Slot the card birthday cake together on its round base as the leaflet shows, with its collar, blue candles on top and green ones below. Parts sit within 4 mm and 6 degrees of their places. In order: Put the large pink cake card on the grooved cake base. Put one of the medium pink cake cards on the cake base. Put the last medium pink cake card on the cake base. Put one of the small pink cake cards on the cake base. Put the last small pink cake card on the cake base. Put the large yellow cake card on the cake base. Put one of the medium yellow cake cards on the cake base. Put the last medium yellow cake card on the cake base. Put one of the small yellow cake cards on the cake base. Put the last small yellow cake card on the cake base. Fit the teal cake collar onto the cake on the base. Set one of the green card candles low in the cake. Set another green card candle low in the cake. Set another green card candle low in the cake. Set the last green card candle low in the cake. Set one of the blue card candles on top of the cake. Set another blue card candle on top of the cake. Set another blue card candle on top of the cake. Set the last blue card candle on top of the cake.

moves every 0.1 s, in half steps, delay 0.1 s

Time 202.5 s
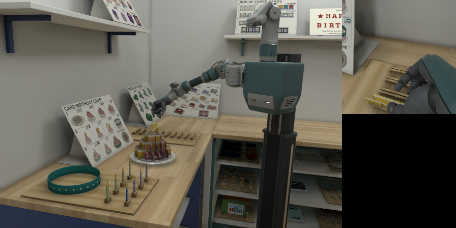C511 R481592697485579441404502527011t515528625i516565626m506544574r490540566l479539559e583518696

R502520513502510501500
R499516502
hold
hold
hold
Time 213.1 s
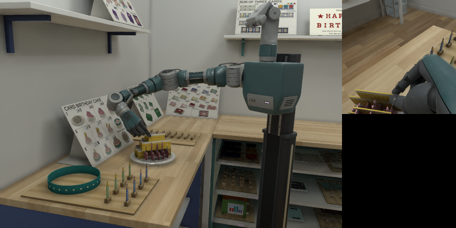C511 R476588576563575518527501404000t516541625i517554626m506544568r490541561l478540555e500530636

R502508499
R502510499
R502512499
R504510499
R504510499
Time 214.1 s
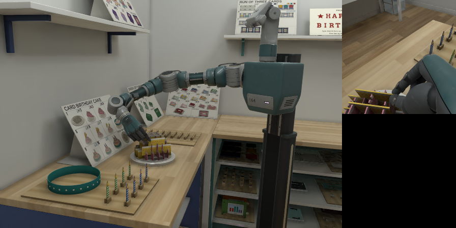C511 R476593576562576519526503403000t516541625i517554626m506544568r490541561l478540555e500532635

R504512499
R502512501
R502510501
R504510499
R504510499
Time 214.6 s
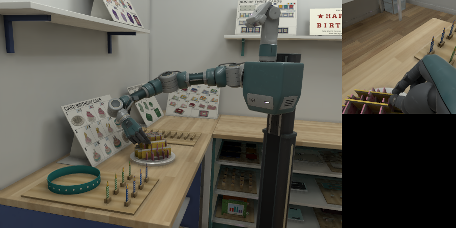C511 R476596576562576519526503403000t516541625i517554626m506544568r490541561l478540555e499533634

R502510499
R502510501
R504508501
Rt500505498
R504498499
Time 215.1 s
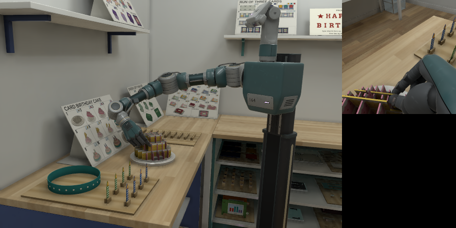C511 R476599576562576519526503403000t516541625i517554626m506544568r490541561l478540555e499534633

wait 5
Rt500504499i500496499
Rt500501500i500499500
Rt500499500i500501500
Rt500499500i500501500
Rt500498500i500503500
Rt500498500i499505500
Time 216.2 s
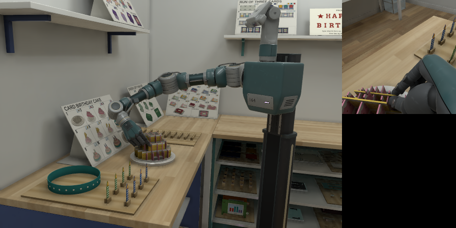C511 R477599576562576519526503403000t515538625i517553626m506544568r490541561l478540555e499534633

Rt500494499i499510499m500500502r500500501l500500501
Ri499512498m500500504r500500502l500500502
Rt500497499i499507498m500500505
Rt500499500i499502500m500499503r500500502l500500502
R500496500i500498501m500500502r500500502
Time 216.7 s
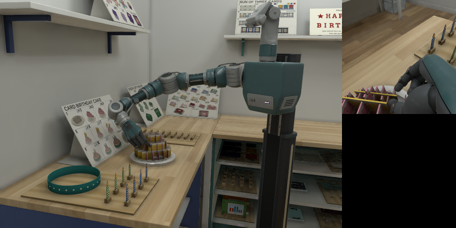C511 R477599576562576519526503403005t515533624i516563625m506544572r490541563l478540557e499534633

R494488498r500500502
R487476494r500500502
R483460493m500500501l501499501
R485446493
R493434496
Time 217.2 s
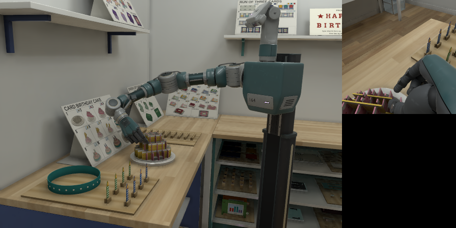C511 R473593575562576519526503403005t515533624i516561625m507544574r490541566l478540559e499533631

R500434500
R502444501
R502462499
R502482499
hold
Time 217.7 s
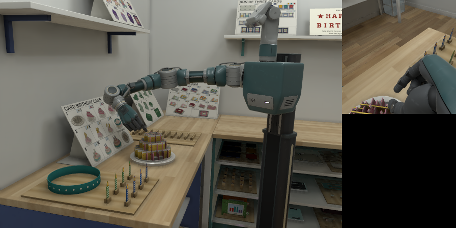C511 R472580574562576519526503403005t515533624i516561625m507544574r490540566l479539559e499528633

hold
hold
B502504497
B505511493
B509519488
R506498495 B513525484
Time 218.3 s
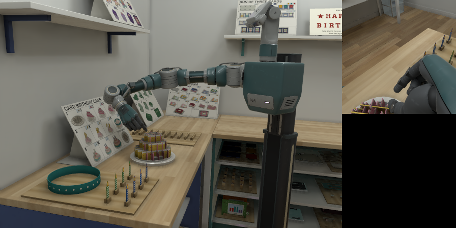C511 R473580574563576518525503403005t515533624i516561625m507544574r490540566l479539559e499528632

B516531479
B520537475
B522543471
B525548468
B527553465
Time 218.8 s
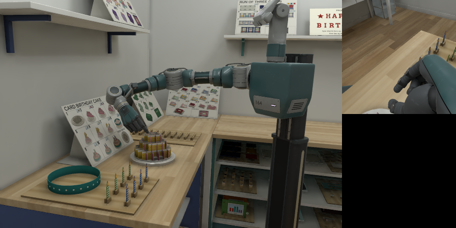C511 R475580566564576513516503401005t515533624i516561625m507544574r490540566l479539559e506528623

B530556462
B532560460
B534562458
B535565456
B536566455
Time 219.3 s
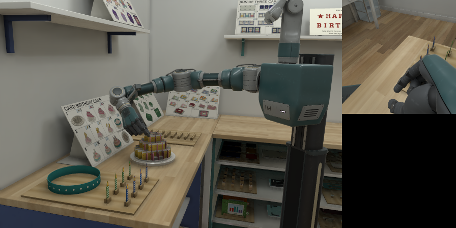C511 R478580552565576504502503400005t515533624i516561625m507544574r490540566l479539559e516528605

B536567454
B536567455
B536566455
B535565456
B534563457
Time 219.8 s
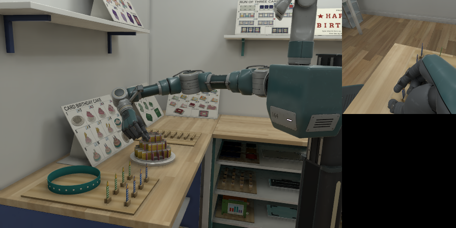C511 R478580536565576493486503401005t515533624i516561625m507544574r490540566l479539559e525528582

B532561459
B531557461
B528553464
B526548467
B522543471
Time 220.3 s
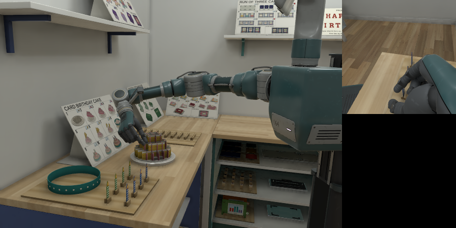C511 R476580523563576484472503404005t515533624i516561625m507544574r490540566l479539559e529528561

B520538475
B516532479
B513526483
B509519487
B506512491
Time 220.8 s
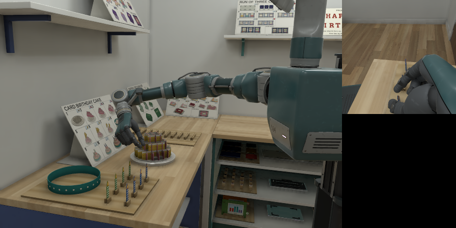C511 R474580515562576479465503406005t515533624i516561625m507544574r490540566l479539559e530528548

B503506496
hold
hold
hold
hold
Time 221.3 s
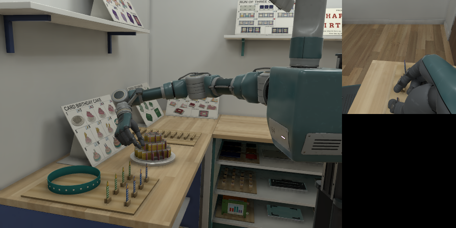C511 R474580515561576478464503407005t515533624i516561625m507544574r490540566l479539559e530528546

R499500498501504502500t500497500i499503500
R494502498503508505500t500495500i499505500
R489506501506516508500t500496500
R484510499509524513500
R479512500510530516500
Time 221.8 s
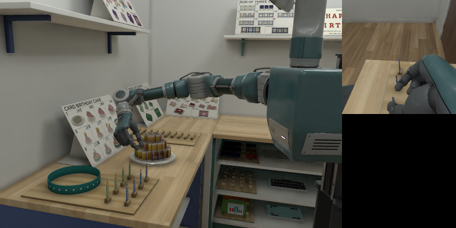C511 R472582515557579476456504410011t515529624i515565625m507544574r490540566l479539559e532528547

R477514499509532517500
R475516499511534518500
R475516499511534518500
R475516499511534518500
R475516499511534518500
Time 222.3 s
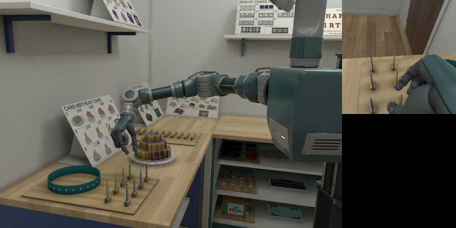C511 R464586515536588470432503427011t515528624i515565625m507544574r490540566l479539559e540527553

R475516499511532518500
R475516499511532518500e521490513
R476516497511534518500
R475514499511534520500
R476514497511532520500
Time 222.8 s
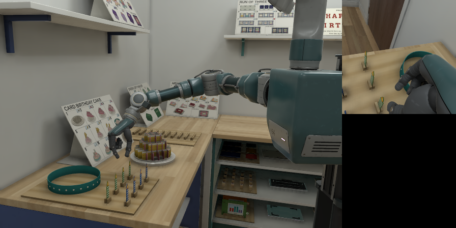C511 R456591515513595472414497450011t515528624i515565625m507544574r490540566l479539559e547525557

R476516497511534518500
R474516496511534518500
R474516496511532518500
R478516496510530516500
R481514494508526515500
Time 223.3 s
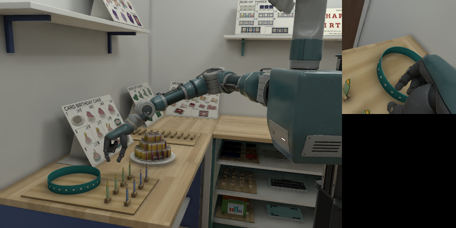C511 R449596515491598481404486475011t515528624i515565625m507544574r490540566l479539559e549523558

R483514495508526515500
R481516494508528515500
R476516495510530516500
R474516496511532518500
R471516498511534518500
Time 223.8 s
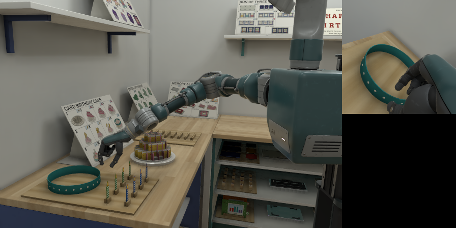C511 R442600515475597493403475497011t515528624i515565625m507544574r490540566l479539559e546528556

R473516498509532517500
R478516497508526515500
R489520497505516510500
R497522497505508506500
hold
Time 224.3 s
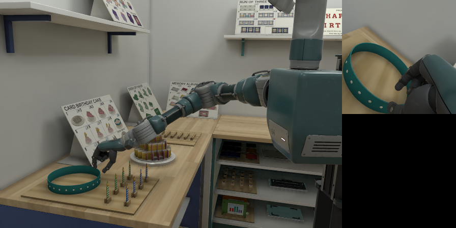C511 R436605515464593506408463516011t515528624i515565625m507544574r490540566l479539559e541537552

hold
R501498498
hold
R501500496e495496494
R503502490e495496494
R503506484e494500494
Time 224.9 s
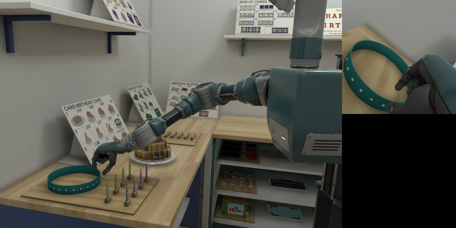C511 R436606515463593507409463516011t515528624i515565625m507544574r490540566l479539559e540538551

R503518482
R502522486
R502522492
R501516496
R502508499
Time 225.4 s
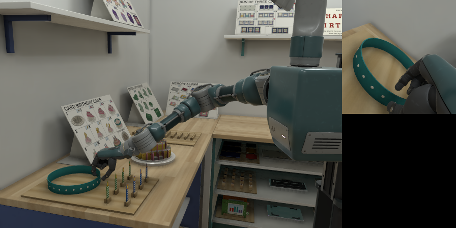C511 R436611512463593507409463516011t515528624i515565625m507544574r490540566l479539559e538540549

hold
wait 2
Rt500504500i500496500
Rt500505500i501495500
Ri501495500
Rt500504500i501495500
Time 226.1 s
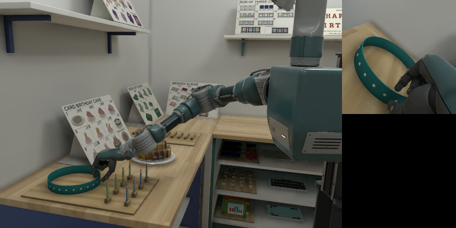C511 R436612512463593507409463516007t515531624i515562626m507544574r490540566l479539559e538541549

Rt500503500i500495500
Rt500504500i500495500
Rt500504500i501495500
Rt500504500i501495500
Rt500504500i501495499
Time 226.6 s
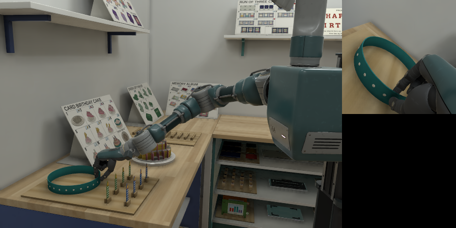C511 R436612512463593507409463516000t515537624i516555626m507544574r490540566l479539559e538541549

Rt500504500
Rt500501499i500496499
Rt500506498i501492498m500500498r500500499l500500499
Rt501510496i502488496m500500497r500500497l500500497
Rt501511496i502487495m500500497l501500497
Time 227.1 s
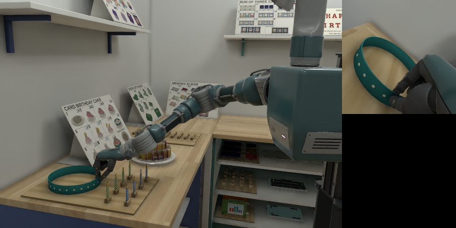C511 R436612512463593507409463516000t515539624i517552626m507544574r490540566l479539559e538541549

Rt501512496m500500497r500500497
Rm500500497r500500497l501501498
Rm500500497l501501498
Ri502489496m500500497r500500497l500500498
R501494496m500500497l500500498
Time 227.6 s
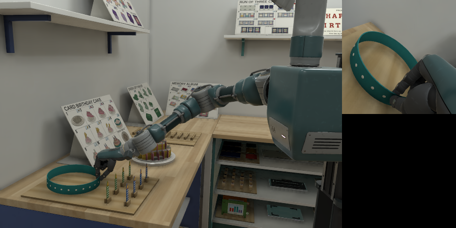C511 R436612512463593507409463516000t515540624i517551625m507544569r490540561l479540555e538541549

R501482498m500500497r500501497l500500498
R504464501
R516442515m500500497r500501498l500501498
R531428530
R550436555m500501498r500501498
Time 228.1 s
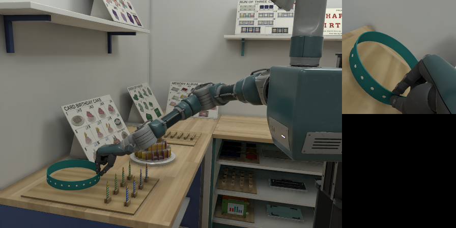C511 R437605513463593507409463516000t515540624i517551626m507544565r490541558l479540552e540538551

R566452572
R573462583
R573462583
R574464581
R572464580
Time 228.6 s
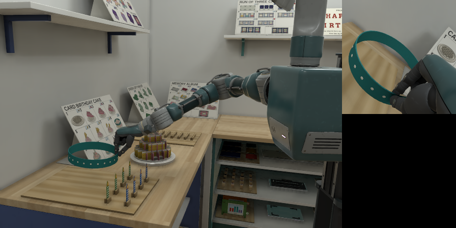C511 R453593531463593507409463516000t515540624i517551625m507545563r490542556l478541551e562528562

R572464580
R574462581
R574464581499500502500
R574464581e595470496
R573466583t503512496r499501500l500501500e589468489
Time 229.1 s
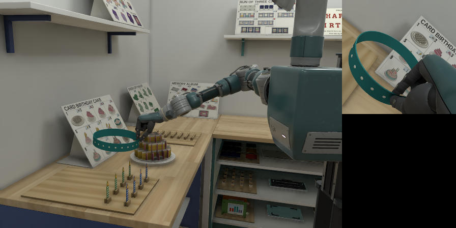C511 R472584552463593507409462516000t515540624i517551625m507545563r490542556l478541551e587519565

R573464583e576456485
R574464581e556432481
R570464578e538414478
R565468574
R559470568
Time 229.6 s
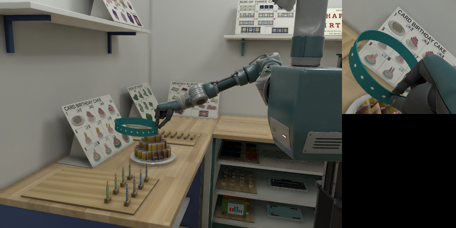C511 R491575574463593506409462516000t515540624i517551626m507545563r489543556l478542551e605505561

R557480566e477406474
R557494566e472432481
R546520549e482482499
R526548525e492528514
R509566505e497556522
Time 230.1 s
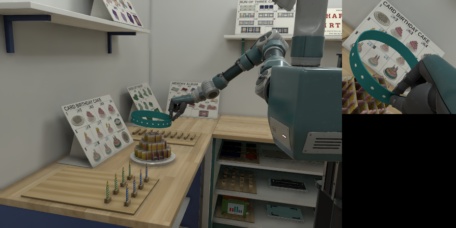C511 R505572591463593507409462516000t515540624i517551626m507545563r489543556l478542551e603487556

R501568498e497562522
R499566496e496560520
R501564496e490556518
R501556496e490544514
R501544496e486534510
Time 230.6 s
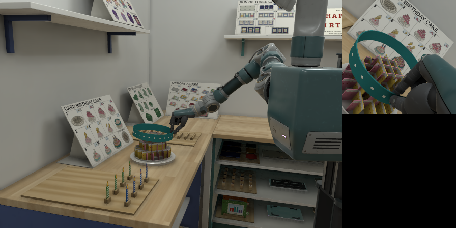C511 R506589592463593506409462516000t515540624i517551626m507545563r489543556l478542551e603501560

R501526496e488518507
Re493510504
hold
R501498498
hold
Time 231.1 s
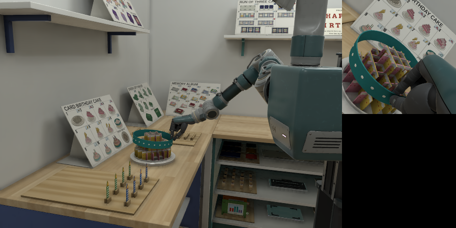C511 R506595592463593506409462516000t515540624i517551626m507545563r489543556l478542551e602505562

hold
R499500496501502498500
R500504494500506494500
R499508491497510489500
R499512491498514487500
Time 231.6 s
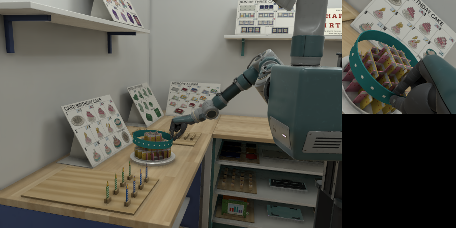C511 R506596592465593507408464518000t515540624i517551626m507545563r489543556l478542551e602506562

R499520489498512487500
R499530489499508491500
R500540492499504496500
R498542493
R499538496
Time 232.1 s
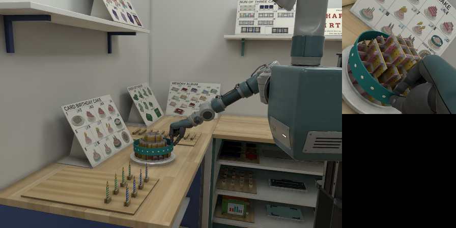C511 R506603590474596507407473526000t515540624i517551626m507545563r489543556l478542551e607518562

R497528495
R499518496
R499510496
R501506496
hold
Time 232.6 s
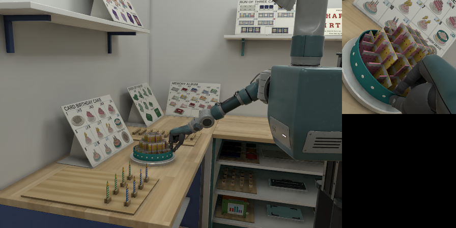C511 R506610590474596507407473526000t515540624i517551626m507545563r489543556l478542551e607525562

hold
hold
hold
R499500496
R497500495
hold
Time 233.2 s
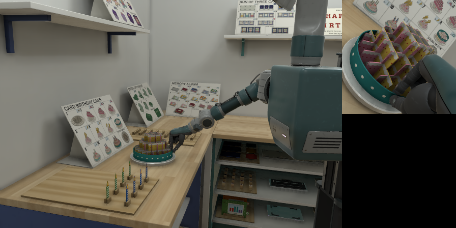C511 R506610590474596507407473526000t515540624i517551626m507545563r489543556l478542551e607525562

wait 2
Rt502506498i501495498
Rt500499500i500499500
Ri500501500
Rt500498500i500501500
Rt500498500i500502500
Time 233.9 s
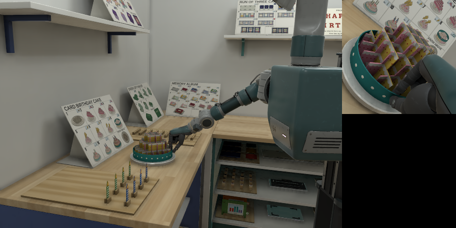C511 R505610590474596507407473526000t515538624i517552626m507545563r489543556l478542551e607525562

Rt500497500i499503500
Rt500494500i499508500m500500502r500499502l501498502
Rt500496500i499507500m500499507r500498506l500499503
Rt500498500m500499505r500499505l501498506
Rm500499507l500499504
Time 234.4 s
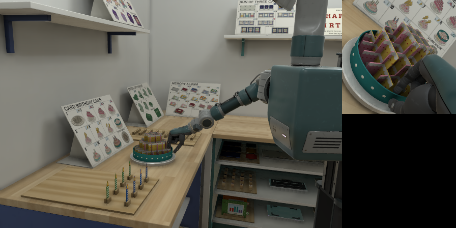C511 R505610590474596507407473526004t515533624i516558625m507544565r490541559l478541553e607525562

R501496496m500500505r500500502l500500502
R499486496i499502500m500500505r500500502l500500502
R499472496i499503500
R499456496r500500502
R501454496l501500501
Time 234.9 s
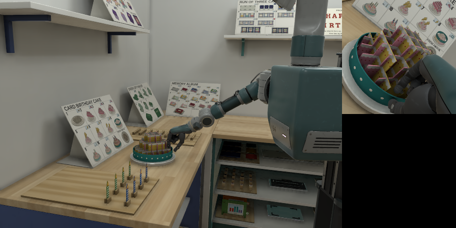C511 R505607590474596507407473526004t515533624i516560625m507544574r490541563l478540558e607523562

R500464494i500499500l501500501
R499478496i500499500r500499501
hold
Rr500499501
hold
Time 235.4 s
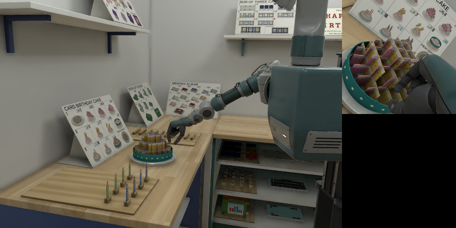C511 R505600590474596507407473526005t515533624i515561625m507544574r490540565l479540559e608516561

hold
hold
hold
R500500494
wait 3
R500488492t500496500i500504500
R496474486
R482466463499500498500t500496500e507502498
R464466439498502493500e495518503
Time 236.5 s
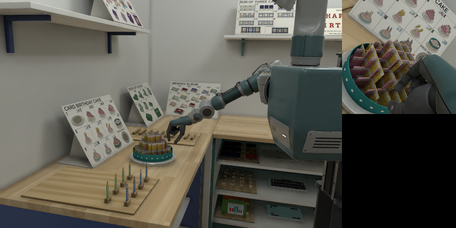C511 R505597589474596507407473526009t515530624i516564625m507544574r490540566l479540559e609516561

R448478415499502491500
R441488407498504493500
R440498402498504493500
R440498402498504493500
R440500402499504491500
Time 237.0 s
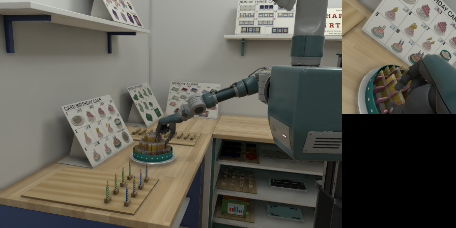C511 R493592570480598506407479529011t515528624i516565625m507544574r490540566l479540559e603522563

R440500402497504491500
R440498402497502491500
R440498400496502493500
R442498401498504493500
R442498403498504493500
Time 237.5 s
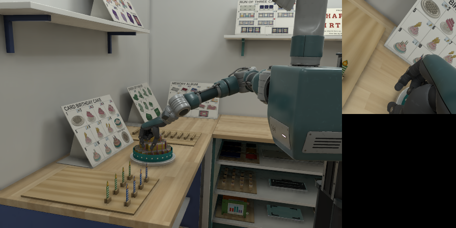C511 R477592545488599504406487532011t515528624i516565625m507544574r490540566l479540559e580522565

R446498410498502493500
R453502421498502493500e406494478
R470510447499502496500
R487516475
R500516494
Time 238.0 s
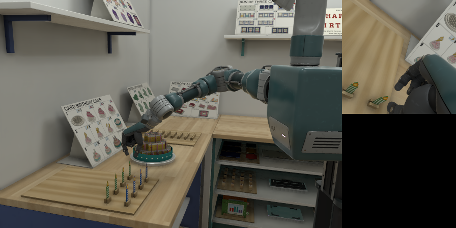C511 R464593525493600503407493535011t515528624i516565625m507544574r490540566l479540559e556521560

hold
hold
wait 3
R502498499
R504496501
hold
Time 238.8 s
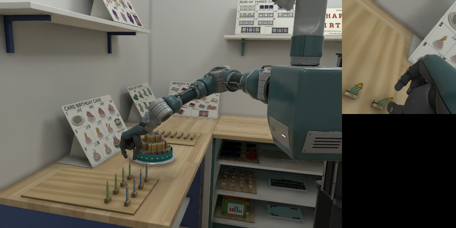C511 R463595524493600503407493535011t515528624i516565625m507544574r490540566l479540559e555522560

hold
hold
R499512502t500505500i500496500
R498524506
R499532504498498499500t500505500i500495500
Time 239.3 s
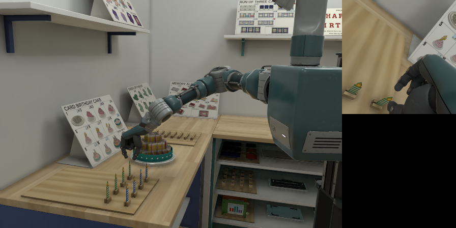C511 R463597525493600503407493535008t515530624i516563625m507544574r490540566l479540559e555522560

R500528500t500504500i500495500
R502520499500500500500t500504500i501495500
R502512499t500504500i501495500
Rt500504500i501495500
Rt500504500i500495500
